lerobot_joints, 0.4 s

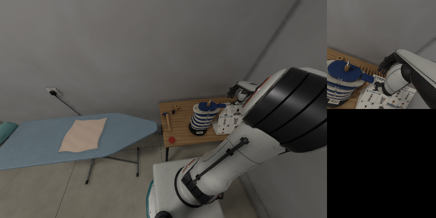R joints 58 5 114 43 48 -92, 477 -380 399, 17 4 -98, 96 -24 16, 41, tips 22 35 176, 33 97 178, 9 98 177, -14 58 93, -30 55 84. Torso joints 578. Base. Camera 17 145 921, 64 -8 -76, -13 -99 0
{"j1.pos": 57.7, "j2.pos": 5.2, "j3.pos": 113.7, "j4.pos": 42.8, "j5.pos": 48.4, "j6.pos": -92.3, "grip.pos": 30, "thumb_x.pos": 21.8, "thumb_y.pos": 35.3, "thumb_z.pos": 176.3, "index_x.pos": 33.3, "index_y.pos": 97.2, "index_z.pos": 177.7, "middle_x.pos": 8.9, "middle_y.pos": 97.5, "middle_z.pos": 177.5, "ring_x.pos": -13.8, "ring_y.pos": 57.6, "ring_z.pos": 93.2, "little_x.pos": -29.9, "little_y.pos": 55.5, "little_z.pos": 84.5, "t1.pos": 578.1, "forward.pos": 0.0, "left.pos": 0.0, "turn_left.pos": 0.0}

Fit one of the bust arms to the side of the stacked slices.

{"j1.pos": 47.7, "j2.pos": 5.1, "j3.pos": 113.0, "j4.pos": 27.7, "j5.pos": 40.0, "j6.pos": -83.2, "grip.pos": 30, "thumb_x.pos": 21.7, "thumb_y.pos": 35.5, "thumb_z.pos": 176.2, "index_x.pos": 33.3, "index_y.pos": 97.3, "index_z.pos": 177.7, "middle_x.pos": 8.9, "middle_y.pos": 97.5, "middle_z.pos": 177.5, "ring_x.pos": -14.1, "ring_y.pos": 57.8, "ring_z.pos": 93.0, "little_x.pos": -29.5, "little_y.pos": 55.5, "little_z.pos": 84.4, "t1.pos": 578.2, "forward.pos": 0.1, "left.pos": 0.1, "turn_left.pos": 0.0}
